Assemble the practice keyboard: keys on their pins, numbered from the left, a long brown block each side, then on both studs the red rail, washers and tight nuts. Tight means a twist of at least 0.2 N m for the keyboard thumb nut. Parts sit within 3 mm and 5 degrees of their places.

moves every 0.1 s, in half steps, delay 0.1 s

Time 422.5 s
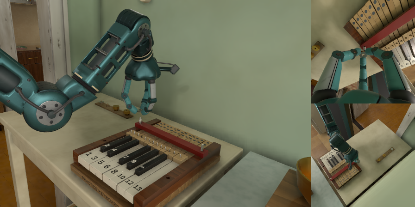C519 R495563412499600501462500407015t500485652i513508652m484509652e445546366

Ri491496496m511492494
Ri491496496m511492494
Ri491496496m511492494
Ri491496496m511492494
R500500500i491496496m511492494
Ri491496495m511492493
Ri491496495m511492493
R500504500i491496495m511492494
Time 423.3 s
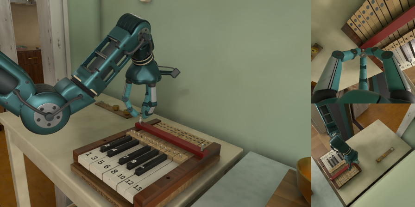C519 R495564412500600500463500407015t500485652i513508652m484509652e445546366

R500510500i491496495m511492494
R500512500i491496496m511492494
R499510502498500499500i491497496m511492494
R497510501t499508496i491497496m511492494
R498510499t499508496i491497496m511492494
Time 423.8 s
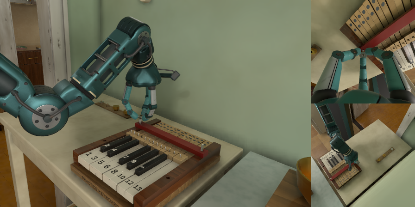C519 R495566412500600500463500407015t500485652i513508652m484509652e444547366

R501510498i491497496m511492494
R501510498i491497496m511492494
R500506500i491497496m511492494
Ri491497496m511492494
Ri491497496m511492494
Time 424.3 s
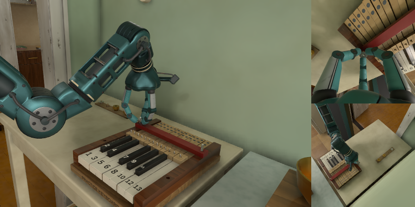C519 R495568412500600499463499407015t500485652i513508652m484509652e443548365

Ri491497496m511492494
Rt500506497i493498497m508494496
Rt500502499i498499499m503498499
Rt500499500i501500500m499500500
Rt500499500i501501500m499501500
Rt500498500i502501500m499501500
Rt500498500i502501500m498501500
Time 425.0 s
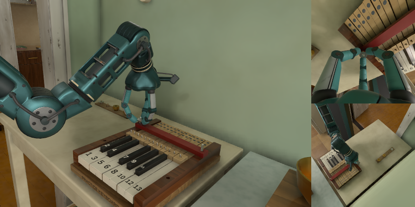C519 R495568412500600499463500407019t500483652i515508652m482510653e443548365

Rt500496500i503502500m497502500
Rt500496500i503502500
Rt500496500i503502500m499500500
hold
hold
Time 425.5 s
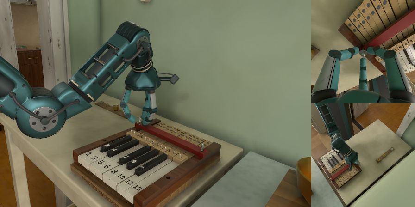C519 R495568412500600499463500407028t500478652i519511652m480512653e443548365

hold
R500472500t500498500i502501500m499501500
R496446507
R483440534499492502500
R467452564495486504500
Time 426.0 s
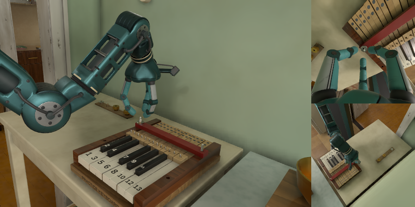C519 R493559415500600499465499406031t500476652i521512652m479512653e446544369

R452472587494482506500
R444492601494480506500
R439502606495482504500
R440508604498484503500
R440510604500484504500
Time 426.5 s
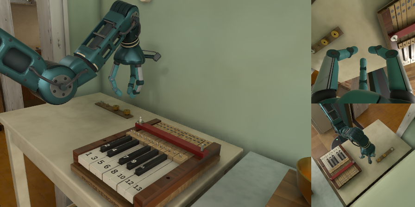C519 R478557442496600494481493402032t500476652i521512652m479512653e442535386

R440512604500486504500
R438512603502488501500
R438514603503490499500
R439514601504492497500
R440512597506492497500
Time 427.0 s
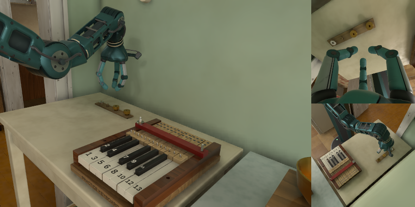C519 R461560470495600493492492401032t500476652i521512652m479512653e434523401

R445512586509494496500
R453510577510496494500
R462508564510498494500
R470506550509498496500
R483504527506498497500
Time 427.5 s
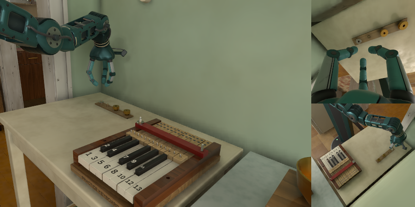C519 R449563488499600498496498400032t500476652i521512652m479512653e427513409

R495500509
hold
hold
R502502501
R500510500e500512500
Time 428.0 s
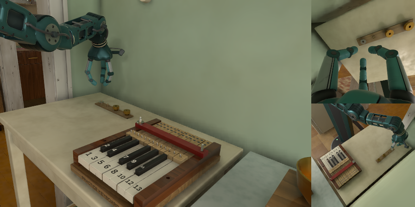C519 R448563491500600500497500400032t500476652i521512652m479512653e426512411

R500526500e500530500
R501540498e500542500
R502542501e500542500
R500538500e500540500
R500526500e500530500
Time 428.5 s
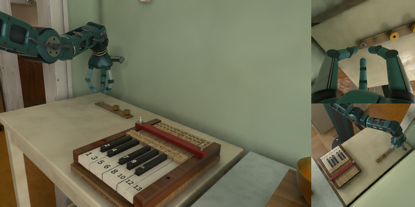C519 R448572491500600500497500400032t500476652i521512652m479512653e426519411

Re500512500
hold
hold
hold
R501518498
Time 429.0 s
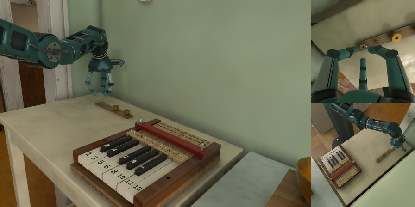C519 R448574491500600500497500400032t500476652i521512652m479512653e426523411

R501532498
R499538497
R500534500
R500528500
R500518500
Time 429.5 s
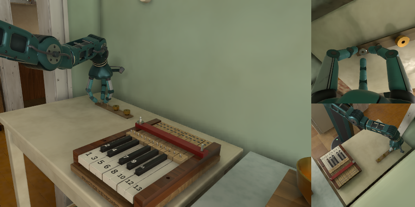C519 R448583490500600500497500400032t500476652i521512652m479512653e426524410

R500510500
R500504500
hold
Ri500500501
Rt500502501i499499501m503498500
Rt500504501i497498501m505497500
Rt500505500i496498500
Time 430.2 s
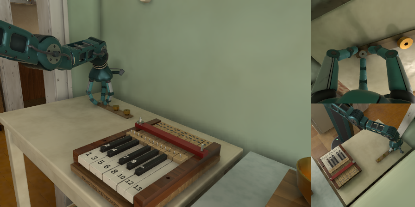C519 R448584490500600500497500400030t500477653i520512652m480511653e426524410

Rt500506500i495497500m505497500
Rt500506500i495497500m505497500
Rt500506500i495497500m505497500
Rt500502499i499499499m501499499
Rt500504498i495497497m505497497
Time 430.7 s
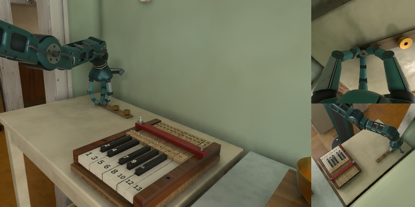C519 R448584490500600500497500400018t500483654i516509653m485509653e426524410

Rt500507496i491495495m509495495
Rt500509496i488493494m512493494
Rt500509496m512493494
hold
Ri490494495
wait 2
R500490500
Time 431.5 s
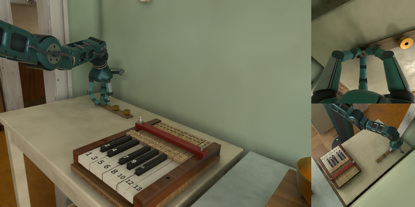C519 R448584490500600500497500400016t500484652i514508652m486508652e426524410

R501478498
R500468500
R500468500
R499478502
R500492500
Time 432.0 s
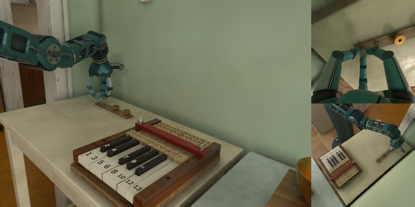C519 R448578490500600500497500400016t500484652i514508652m486508652e426524410

hold
hold
R507474492499500502500
R515448481498498503500
R531438460496498507500
R550444439493500508500
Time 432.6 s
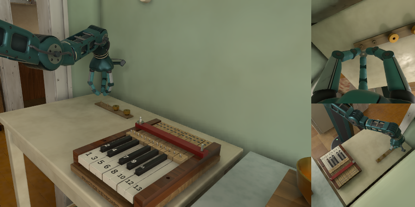C519 R450572489499600500497500400016t500484652i514508652m486508652e427524410

R564452421491500509500
R573462410491502509500
R575470406492504507500
R576476405491504504500
R577480403492506502500i489495495
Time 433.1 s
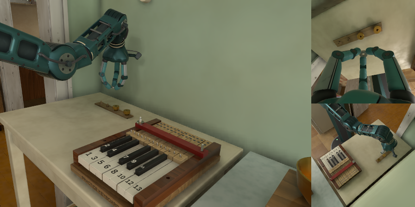C519 R466560468492600494496494400016t500484652i514508652m486508652e439528402

R575484402494508503500i489495495
R576484400495510502500i489496495
R576486400496512500500i489496495
R575488402497512501500i489496495
R572488403498514499500i489496495
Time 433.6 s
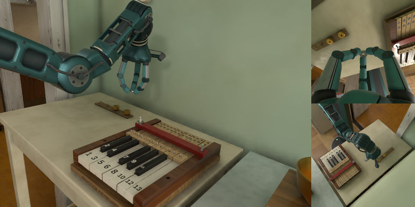C519 R487555441490599490488489401016t500484652i514508652m486508652e452532390

R572490403499516497500i489496495
R571490400500516496500i489496495
R571492400500516496500i489496495
R570494402501518494500i489496495
R570496402503520495500i489496495
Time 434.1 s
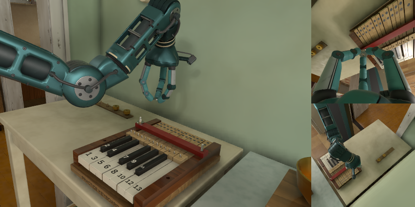C519 R507552414491599492474490404016t500484652i514508652m486508652e463534374

R569498401504522493500i489496495m512493493
R568504403503522490500i489496495
R567514404503520490500i489496495
R556526415504518493500i489496495m512493494
R545536431504516493500i489496495
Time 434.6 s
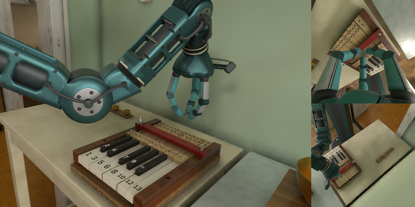C519 R526553387497600497455496411016t500484652i515508652m486508652e470535358

R530546455502512497500i489496495
R516548475501506498500i489496495
R508530490i489496495
R503508499i489497495
R500500500i489497495
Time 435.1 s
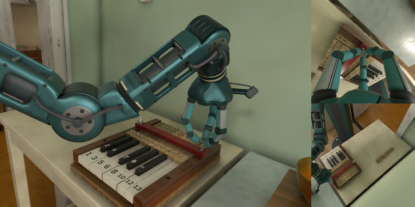C519 R534564376500600500447499415016t500484652i514508652m486508652e469540350

Ri489497495
Ri489497495
Ri489497495
Ri489497495
Ri489497495
Ri489497495
R499504502i489497495
R499510502i489497495
R500510500503500499500i489497495
R500510500i489497495
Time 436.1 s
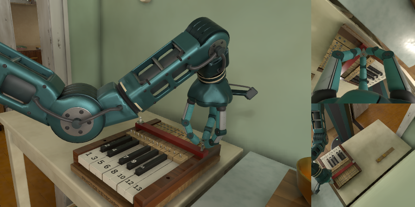C519 R533565377500600500447500415016t500484652i514508652m486508652e468541350

R498508499i489497495
R498508499i489497495
R500510500i489497495
R500510500i489497495
R500506500i489497495
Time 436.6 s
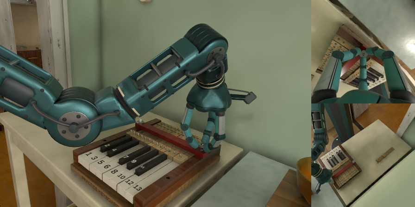C519 R533568376500600501447501415016t500484652i514508652m486508652e468543349

Ri489497495
Ri489497495
R500500500i489497495
Rt500506497i492498496m509495495
Rt500502499i497499499m503498499
Rt500499500i501500500m499500500
Rt500499500m499501500
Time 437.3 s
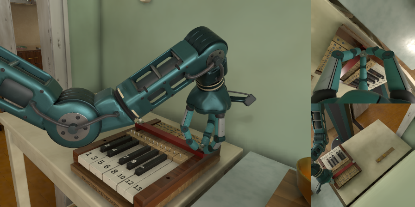C519 R533568377500600501447501415017t500484652i515509652m485509653e467543349

Rt500498500i502501500m498501500
Rt500498500i502501500m498501500
Rt500495500i504502500m496502500
hold
Ri502501500
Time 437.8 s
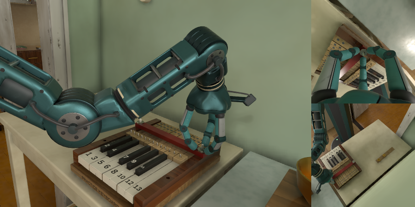C519 R533568376500600501447501415025t500479653i518511652m482510653e467543349

hold
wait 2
R499472502500498500500t500496500i504502500m497502500
R499444506499490502500
R495440522496466503500
R489452544495440504500
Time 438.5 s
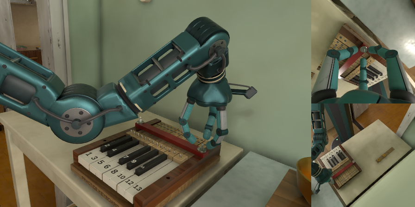C519 R533561378500600500453500412035t500474653i522513652m478513653e471537351

R483468568497424505500
R477482588500416504500
R472496601502416501500
R469504606504418497500
R466510607504418493500
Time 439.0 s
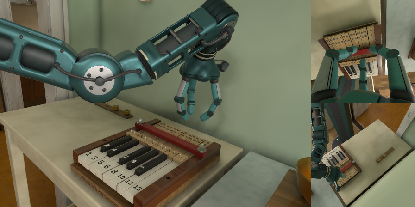C519 R527555399499600497524498403036t500473653i523513653m477513653e475521365

R466514607504420489500
R464518606504422484500
R463522603504420477500
R465524593501420473500
R468524583502420471500
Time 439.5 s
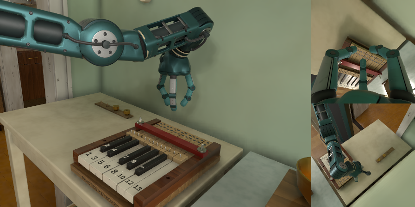C519 R519559425512599503580492440036t500473653i523513653m477513653e470511379

R470524575500418470500
R470524566499420470500
R470522559498420471500
R471520552494418474500
R469514547493418476500
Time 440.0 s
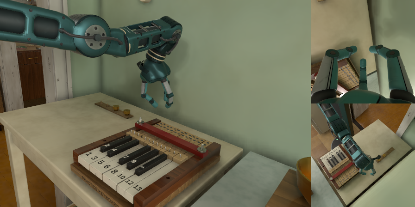C519 R511566446531593519594467511036t500473653i523513652m477513653e461510392

R468512542489418478500
R466508536487418482500
R464502532485418482500
R459500528484418484500
R457498524480420487500
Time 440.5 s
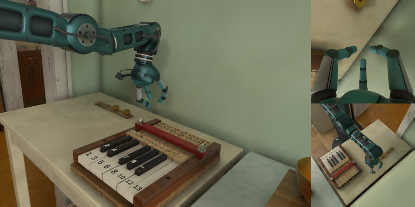C519 R500569458527590534544457579036t500473653i523513652m477513653e451511401

R457496524479420488500
R455494523478418490500
R453494522477418492500
R452492521477418492500
R451492523479418493500
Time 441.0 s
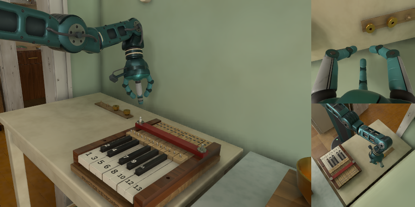C519 R488567464510595529470475592036t500473653i523513652m477513653e442511407

R451494523478418495500
R451494523478418495500
R451496523481418494500
R452504524482418495500
R455510523484420496500
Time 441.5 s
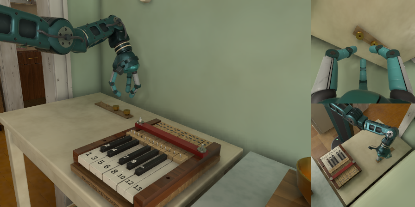C519 R475566469499599514416491553036t500473653i523513653m477513653e434514411

R464516519487426495500
R473524515490436494500
R483530511494452494500
R490534506497470496500
R496524500498486499500
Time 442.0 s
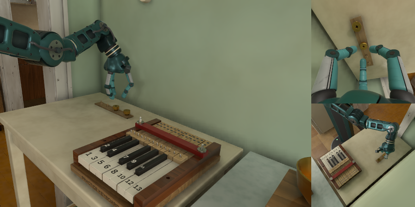C519 R466572474499600501400500490036t500473653i523513652m477513653e427524410

hold
R500500500
R500500500500500500500
hold
hold
R500520500
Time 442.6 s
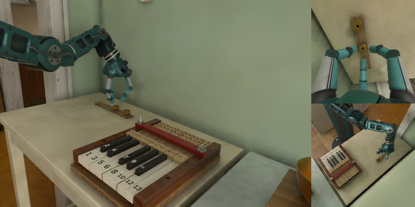C519 R466574474500600500401500486036t500473653i523513653m477513653e426525410

R503542499
R501544498
R500530500501500498500
R500516500
hold
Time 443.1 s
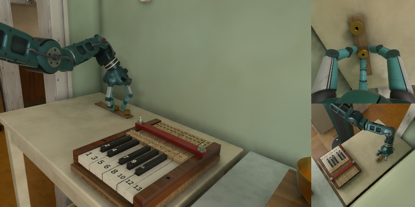C519 R466583474500600500401500486036t500473653i523513653m477513653e426526409

hold
Rt500503500i498499500m503498500
Rt500506500i496497500m505497500
hold
Rt500506500i496497500m505497500
Rt500506500i495497500m505497500
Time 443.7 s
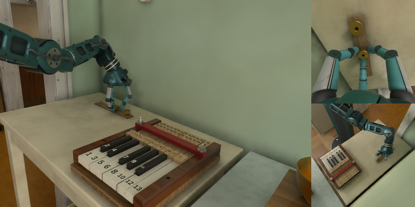C519 R466583474500600500401500486027t500479653i520511653m481511653e426526409

Rt500506500m505497500
Rt500502499i499499499m502499499
Rt500506497i493496497m508495496
Rt500511495i487492493m514492492
Rt500514493i483490490m518490489
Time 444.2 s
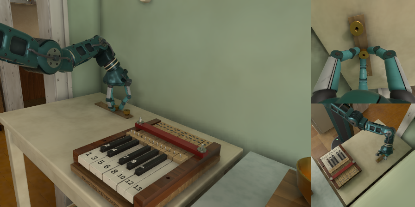C519 R466583474500600500401500486021t500482653i517510653m484509653e426526409

R500500500m517490490
hold
Ri484491491
Rt500508496i489493494m511494494
hold
Ri488493494
R500492500m512494494e501494498
R500480500e501482498
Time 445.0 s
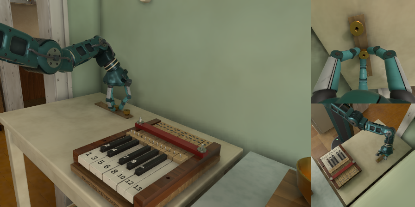C519 R466583474500600500401500486020t500483652i517510652m484509652e426526409

R500466500e501470498
R498456499e501464498
R498452499e501462498
R500458500e500462500
R501464498e501464498
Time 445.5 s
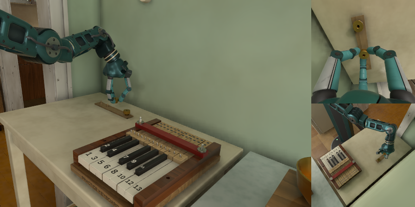C519 R466573474500600500401500486020t500483652i517510652m484509652e426516409

R501464498e501462498
R500460500e500460500
R500462500e500462500
R498464499e500464500
R500464500e501462498
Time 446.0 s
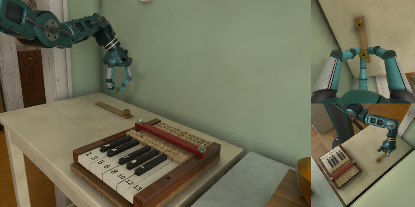C519 R466562474500600500401500486020t500483652i517510652m484509652e426506409

R500462500e501462498
R501462498e501462498
R501460498e501460498
R500458500e500458500
R500458500e500460500
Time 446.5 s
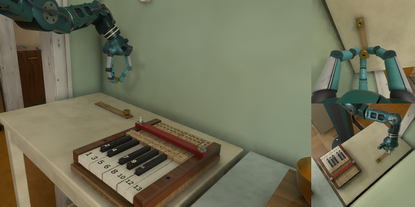C519 R467552474500600500401500486020t500483652i517510652m484509652e426495409

R498468499m512495494e500462500
R498480499m512495494e501468498
Rm512495494
Rm512495494
Rm512495494
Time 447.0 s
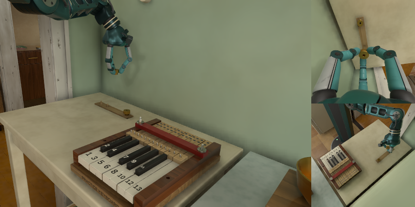C519 R466546474500600500401500486020t500483652i517510652m484509652e426489409

Rm512495494
Rm512495494
R504488497m512495494
R509466487499500502500m512495494
R524452470497502505500m512495494
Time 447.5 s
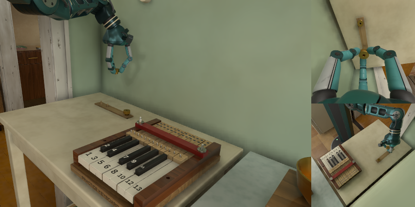C519 R467543473500600500401500486020t500483652i517510652m484509652e427490409

R543456444494506506500m512495494
R559470423492508507500m512495494
R569486408492508507500t500510496i486492493m514494494
R573496401492508507500t500511495i485491492m515493492
R573504401493508505500t500512494i483490491m517492491
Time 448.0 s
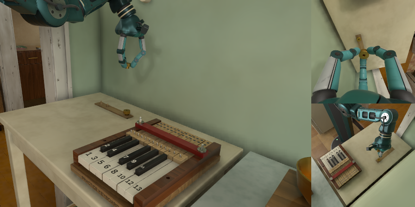C519 R481536454495600495400494492020t500483652i517510652m484509652e434496402

R574508399495508504500m517492491
R570512399497506505500m517493491
R571512397498504503500t500509496i487492493m513495494
R571514397500504500500t500508497i488493494m512495495
R571516397501504498500m512495495
